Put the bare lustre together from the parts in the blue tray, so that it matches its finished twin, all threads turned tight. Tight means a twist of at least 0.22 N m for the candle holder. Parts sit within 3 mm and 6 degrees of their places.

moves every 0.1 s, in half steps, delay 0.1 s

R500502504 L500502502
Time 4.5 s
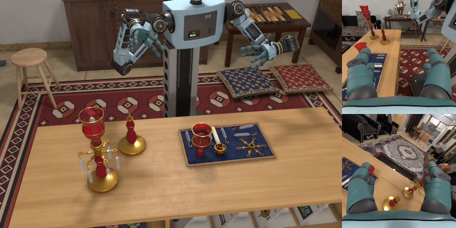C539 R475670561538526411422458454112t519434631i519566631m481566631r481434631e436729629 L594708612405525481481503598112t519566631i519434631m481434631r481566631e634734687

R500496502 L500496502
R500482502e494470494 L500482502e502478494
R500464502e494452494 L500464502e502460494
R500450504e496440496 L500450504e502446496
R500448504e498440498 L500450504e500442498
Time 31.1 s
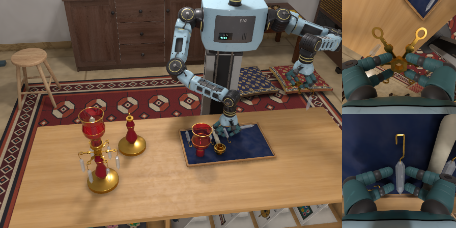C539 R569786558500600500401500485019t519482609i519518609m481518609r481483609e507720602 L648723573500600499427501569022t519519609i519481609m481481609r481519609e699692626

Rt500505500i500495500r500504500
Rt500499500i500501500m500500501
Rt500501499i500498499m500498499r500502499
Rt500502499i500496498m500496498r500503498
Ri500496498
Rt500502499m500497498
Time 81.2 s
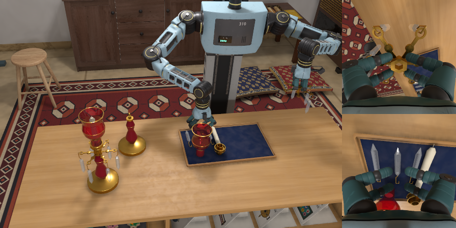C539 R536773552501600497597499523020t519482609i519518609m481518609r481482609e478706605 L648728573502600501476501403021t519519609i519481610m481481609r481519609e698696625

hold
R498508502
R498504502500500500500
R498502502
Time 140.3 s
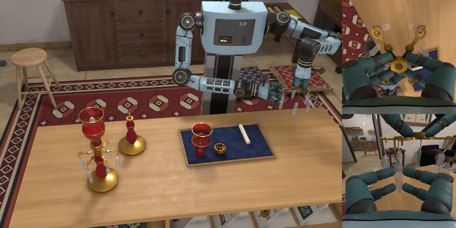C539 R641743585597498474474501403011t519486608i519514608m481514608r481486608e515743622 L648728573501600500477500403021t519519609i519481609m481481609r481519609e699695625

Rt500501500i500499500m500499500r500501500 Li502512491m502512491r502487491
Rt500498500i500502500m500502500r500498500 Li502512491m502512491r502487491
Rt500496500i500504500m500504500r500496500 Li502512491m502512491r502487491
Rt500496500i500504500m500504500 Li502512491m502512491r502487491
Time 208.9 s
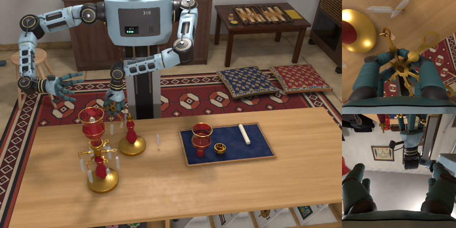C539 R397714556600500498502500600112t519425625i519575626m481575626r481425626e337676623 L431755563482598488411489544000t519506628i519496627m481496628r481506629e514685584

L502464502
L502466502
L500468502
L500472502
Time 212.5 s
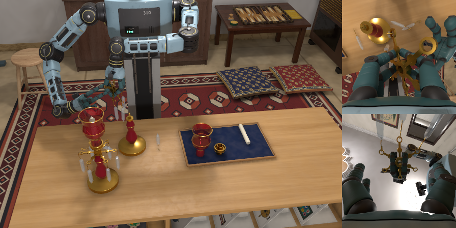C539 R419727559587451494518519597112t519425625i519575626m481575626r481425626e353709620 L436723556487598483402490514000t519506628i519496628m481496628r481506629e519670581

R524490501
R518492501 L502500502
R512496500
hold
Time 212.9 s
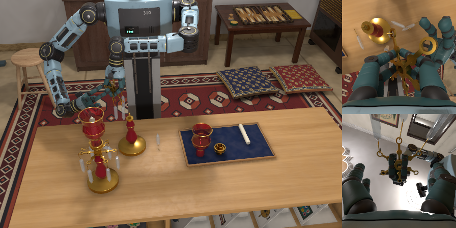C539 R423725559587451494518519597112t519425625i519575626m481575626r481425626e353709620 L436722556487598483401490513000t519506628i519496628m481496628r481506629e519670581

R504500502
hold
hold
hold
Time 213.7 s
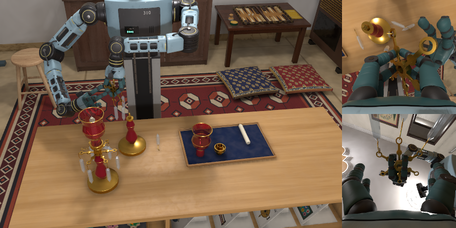C539 R424725559587451494518519597112t519425625i519575626m481575626r481425626e353709620 L436722556487598483401490513000t519506628i519496628m481496628r481506629e518670581

R530482503
R534480501496500498500
R538478501
R538478499
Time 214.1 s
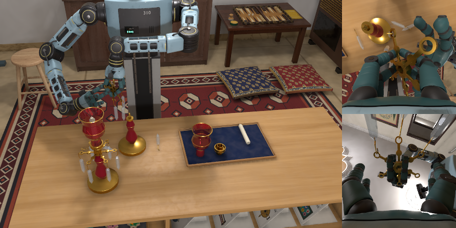C539 R427722559587451494518520596112t519425625i519575626m481575626r481425626e353709620 L436722556487598483401490513000t519506628i519496628m481496628r481506629e519670581

R540478501
R538478501
R534482501
R528484501
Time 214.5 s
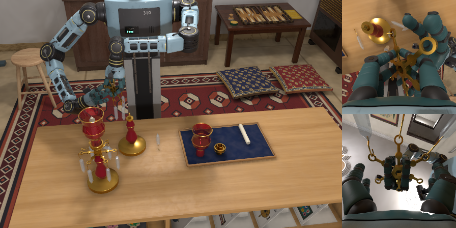C539 R433719559586450495518520596112t519425625i519575626m481575626r481425626e354710620 L436722556487598483401490513000t519506628i519496628m481496628r481506629e518670581

hold
R510496500
hold
hold
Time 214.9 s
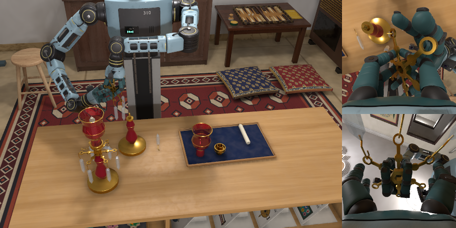C539 R436717559586450495518520596112t519425625i519575626m481575626r481425626e354710620 L436722556487598483401490513000t519506628i519496628m481496628r481506629e518670581

hold
R504500502
R506500502498498498500t500504502i500494503m500494503r500505503
Rt500504502
Rt500504502i500495503m500494503r500505503
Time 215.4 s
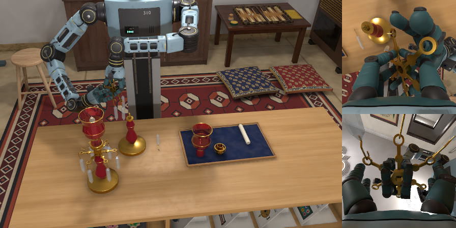C539 R437716558586450495517521596112t519426626i519573627m481573627r481427627e354710619 L436722556487598483401490513000t519506628i519496628m481496628r481506629e518670581

R502502502500500500500t500503502i500496502m500496502r500505503
Ri500497502m500497502r500505503
Rt500502502i500496502m500497502r500505502
Rt500503502m500497502r500506501
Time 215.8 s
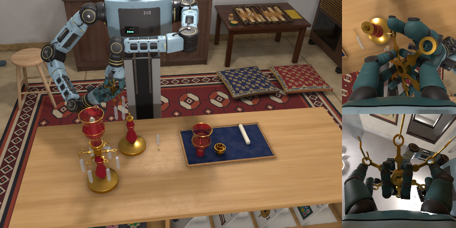C539 R437716558586449495517521596112t519430629i519568630m481568630r481433631e355710619 L436722556487598483401490513000t519506628i519496628m481496628r481506629e518670581

Rt500504502i500496501m500496501r500506500
Rt500505502i500494501m500495501r500505500
Rt500504501i500494500m500495500r500499500
Rt500506500i500500501m500495500
Rt500506500i500501500m500495500r500499500
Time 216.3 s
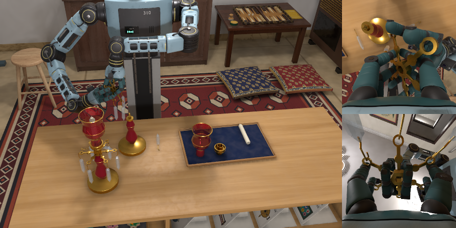C539 R437716558586449495517520596112t519435631i519563631m481564631r481437631e355710619 L436722556487598483401490513000t519506628i519496628m481496628r481506629e518670581

Rt500506500m500494500
Rt500503501i500492502m500494502r500507502
Rt500509503i500480504m500484504r500518504
Rt500516504i500472505m500474504r500528505
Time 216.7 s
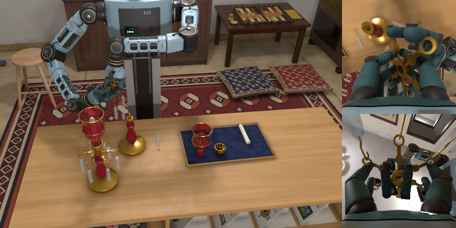C539 R437716558586449495517521596108t518439630i519564631m481560631r481436631e355710619 L436722556487598483401490513000t519506628i519496628m481496628r481506629e518670581

Rt501520503i500469503m500470502r500531503
Rt501515501i500474501m500476500r500524501
Rt501511500i500481499m500481499r500519500
Ri500482499r500519499
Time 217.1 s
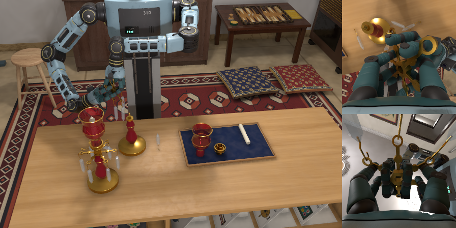C539 R437717558586449495517520596079t517451633i519546635m481545634r481453634e355710619 L436722556487598483401490513000t519506628i519496628m481496628r481506629e519670581

hold
hold
hold
hold
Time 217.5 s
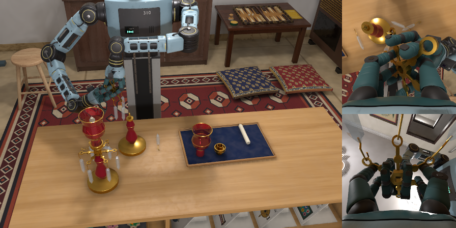C539 R437717558586449495517520596078t517452633i519546634m481544634r481454634e355710619 L436722556487598483401490513000t519506628i519496628m481496628r481506629e518670581

hold
hold
Lt500494497i500511494m500512493r500486492
Lt500513502i500489502m500489501r500509501
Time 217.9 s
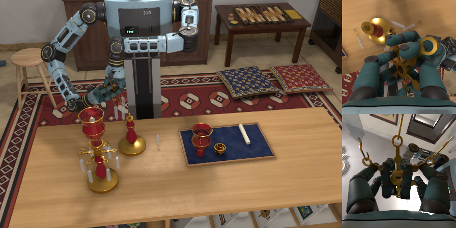C539 R437717558586449495517520596078t517452633i519546634m481544634r481454634e355710619 L436722556488598483401490513000t519506628i519496628m481496628r481506629e518670581

Lt500529503i500469504m500469503r500529503
L502502502i500466504m500466503r500532503
L502502502t500521501i500474502r500529501
Lm500487500r500520499
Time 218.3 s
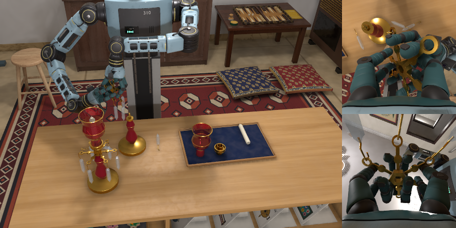C539 R437717558586449495517520596078t517451633i519546634m481544634r481454634e355710619 L436722556487598483401490513039t519529632i519474632m481474631r481526632e519670581

Lr500514498
Lr500509498
L502500504
L502500508r500501499
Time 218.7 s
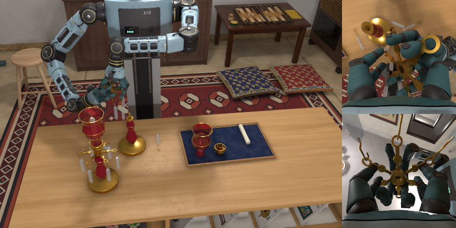C539 R437716558586449495517520596078t517451633i519545634m481543634r481453634e355710619 L436723556487598482401490513061t519539631i519462632m481462631r481546630e519670581

L502494510r500498500
L502486510r500496501
L502478510r500495501
L502472510r500495501
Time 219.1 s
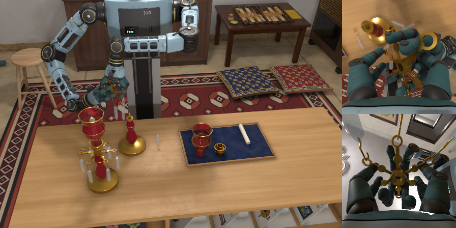C539 R437717558586449495517520596078t517451633i519545634m481543633r481454634e355710619 L436722557487598482401490513061t519539631i519461631m481461631r481545630e519669581

L502466510r500495501
L500462510r500496500
L500454512r500497500
L500448512r500499500
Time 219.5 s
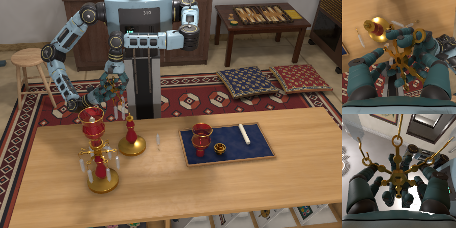C539 R437717558586449495517520596078t517451633i519545634m481543633r481454634e355710619 L436717558487598483401490513061t519539631i519461631m481461631r481540631e519667581

L500442514
L499436516
L509434516502500498500
L523434517504500498500
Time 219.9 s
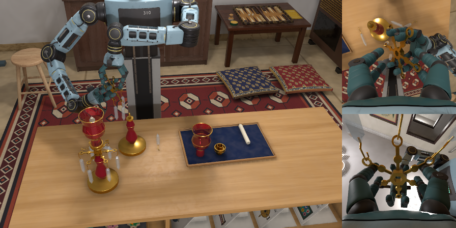C539 R437717558586449495517521596078t517451633i519545634m481543633r481454633e355710619 L436708560487598483401490513061t519539631i519461631m481461631r481539631e518663581

L548446512506500496500
L572458508508500494500
L592474505508500492500
L602482504510500492500
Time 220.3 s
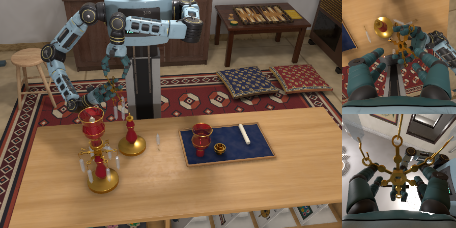C539 R437717558586449495517521596078t517451633i519545634m481543633r481454633e355710619 L441698562489598485401491513061t519539631i519461631m481461631r481539631e522659581

L606490504510500492500
L606492504510498492500
L602496504510500492500
L598496501510500492500
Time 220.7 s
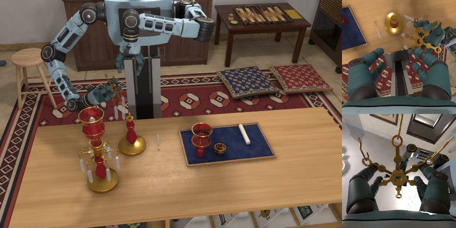C539 R437717558586449495517521596078t517451633i519545634m481543633r481454633e355710619 L457695562492599490401493512061t519539631i519461631m481461631r481539631e535659582

L590498501510500492500
L584498501508498492500e557480524
L576498503508498494500e551478524
L570496502506500494500
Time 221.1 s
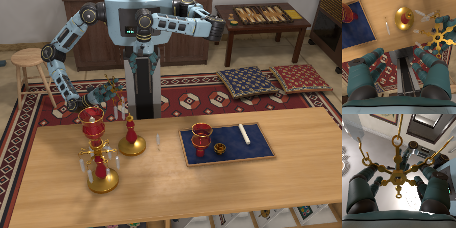C539 R437717558586449495517521596078t517451633i519545634m481543633r481454633e355710619 L472694562496600495401496512061t519539631i519461631m481461631r481539631e546659586

L562496504506500494500
L556496504
L550498502504500496500
L544498502504500496500e525488517
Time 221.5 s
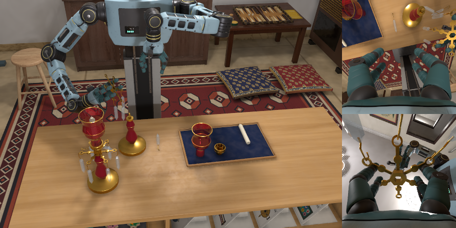C539 R437717558586449495517521596078t517451633i519545634m481543633r481454633e355710619 L482694562498600498401498511061t519539631i519461631m481461631r481539631e553657589

L532498503e516482513
R502500502 Le506486506
hold
hold
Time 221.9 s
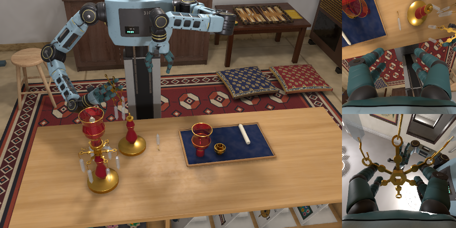C539 R437717558586449495517521596078t517451633i519545634m481543633r481454633e355710619 L488693562500600500401500511061t519539631i519461631m481461631r481539631e557656592

hold
hold
hold
hold
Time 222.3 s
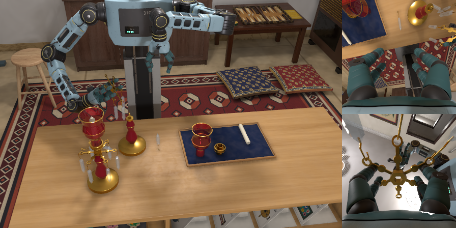C539 R437717558586449495517521596078t517451633i519545634m481543633r481454633e355711619 L488693562500600500401500511061t519539631i519461631m481461631r481539631e557656592

Lt500502500i500498500m500498500r500501500
Lt500508501i500492501m500492501r500508501
Lt500517501i500482501m500482501r500518501
Lt500522500i500477500m500477500r500523500
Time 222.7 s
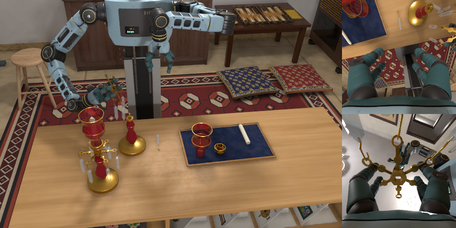C539 R437717558586449495517521596078t517451633i519545634m481543633r481454633e355711619 L488693562500600500401500511066t519541632i519459632m481459631r481541631e557656592

Lt500519499i500480499m500480499r500520499
hold
hold
Li500498499
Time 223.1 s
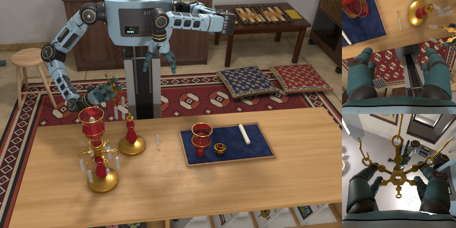C539 R437717558586449495517521596078t517451633i519545634m481543633r481454633e355711619 L488693562500600500401500511112t519565632i519436632m481436632r481564631e557656592

hold
hold
L504504502500492500500t500497500i500503500m500503500r500496500
R502500502500500502500 L504506502500482500500t500488500i500512500m500512500r500488500
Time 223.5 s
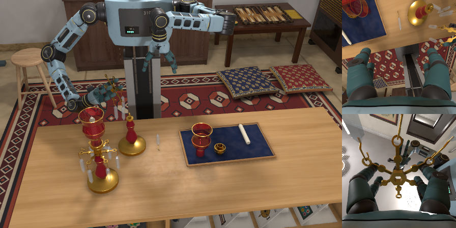C539 R437717558586449495517521596078t517451633i519545634m481543633r481454633e355711619 L488693562500600500401500511112t519566631i519434631m481434631r481566631e557656592

R502500502500500506500 L506510502500472500500i500512500r500488500
R500500502500500508500 L506510502500466500500t500490500i500511500m500511500r500489500
R500500502500500512500 L508512502500462500500t500490500i500511500m500511500r500489500
R500500502500500514500 L508512500500460500500t500490499i500511497m500511499r500489497
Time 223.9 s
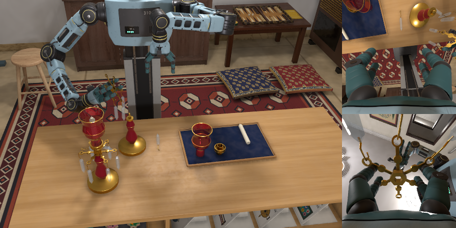C539 R437717558587451495517521596078t517451633i519545634m481543633r481454633e354710619 L488694562500600500400500499092t519554632i519446631m481446631r481554631e557656592

R500500502501500518500 L508512500500460500500t500490494i500511493m500511494r500489492
R500500502501500520500 L508512500500460500500t500489487i500513486m500511488r500486486
R500500502501500524500 L508510502500460500500t500484482i500516483m500516482r500484483
R500498502501500528500 L508512502500462500500t500487485i500513486m500514485r500487486
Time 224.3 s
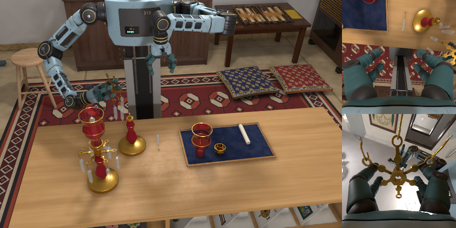C539 R437717558591459495515522596078t517451633i519545634m481543633r481454633e351706619 L489696562500600500403500477064t519540626i519460625m481459627r481540625e558656592

R500498502501500532500 L506512502498462500500t500490490i500510490m500511489r500491490
R500498502501500534500 L506512502498462500500t500497497i500502498m500503497r500498498
R500498502501500536500 L506512502500460500500t500497499i500505498m500505498r500495498
R500498502501500538500 L508512502500460502500t500497499i500502498m500502498r500497498
